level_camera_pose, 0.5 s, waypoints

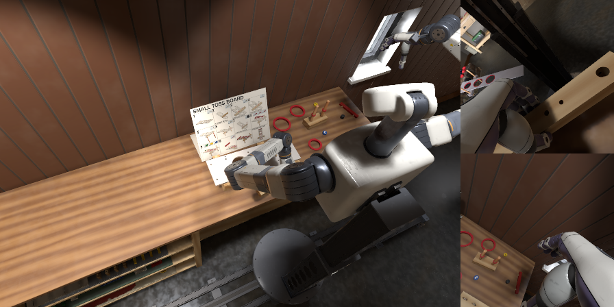R 714 764 999, 0 100 0, -40 0 91, 96, tips 15 -12 123, 21 106 124, 4 106 125, -13 107 122, -28 104 102. L 343 1288 699, 0 100 0, -48 0 87, 35, tips 16 -21 124, 20 -70 126, 4 -70 125, -13 -70 121, -28 -68 109. Base. Camera 1362, 5 84 55, 100 -6 0
R679691500500600500460500591096t500500500i500500500m500500500r500500500l500500500 L586822425500600500452500587035t500500500i500500500m500500500r500500500l500500500 B500500500

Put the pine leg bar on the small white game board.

L584799433500600501429500571020t501477494i500513497m500506498r500502500l501501500
